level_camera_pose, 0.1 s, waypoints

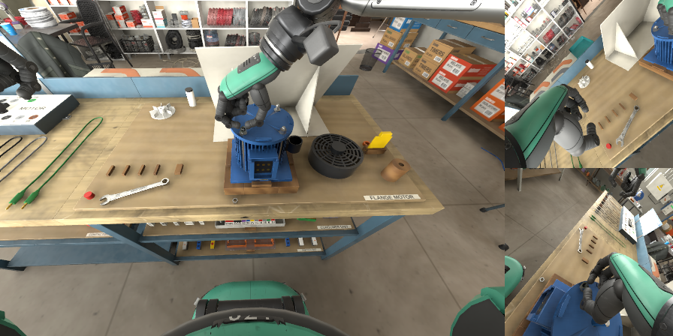R -20 223 285, -1 100 0, -100 -1 -3, 2, tips 18 34 107, 19 57 107, 7 45 63, -10 43 56, -22 42 51. L -337 136 220, 0 100 0, -15 0 -99, 11, tips 18 -28 107, 17 -66 107, 6 -43 74, -10 -40 66, -21 -39 60. Base. Head -2 43. Camera 411, 0 78 63, 100 -1 0
R495556321499600500400499497002t500500500i500500500m500500500r500500500l500500500 L416534305500600500485500401011t500500500i500500500m500500500r500500500l500500500 B500500500 E500500

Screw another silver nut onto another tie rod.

R496553322499600500400499498000t501509496i501494498 Li501500501r500500499
